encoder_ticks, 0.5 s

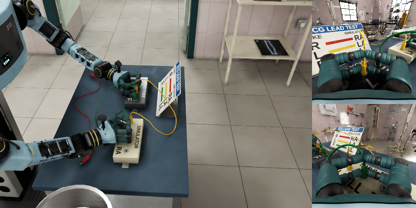R joints 61 50 -108 98 103 42 55, 563 -106 70, 83 56 -2, 56 -83 2, 0, tips 19 -7 107, 19 7 107, -19 11 108, -19 -12 107. L joints 9 40 -39 98 42 9 83, 561 119 70, 83 -56 -2, -56 -82 -3, 0, tips 19 6 108, 19 -6 108, -19 -11 108, -19 11 107. Torso joints 633. Base. Camera 700 -860 806, -5 76 -64, 100 6 0
2741,2615,824,3164,3222,2524,2675,0,19,-7,107,19,7,107,-19,11,108,-19,-12,107,2151,2505,1606,3166,2526,2148,2994,0,19,6,108,19,-6,108,-19,-11,108,-19,11,107,633,0,0,2048

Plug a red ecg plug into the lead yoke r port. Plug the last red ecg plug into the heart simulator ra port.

2750,2670,817,3222,3219,2505,2663,24,19,-19,109,19,20,109,-19,20,110,-19,-21,110,2108,2541,1637,3221,2536,2126,2992,23,19,19,109,19,-20,109,-19,-20,110,-19,20,110,633,0,0,2048
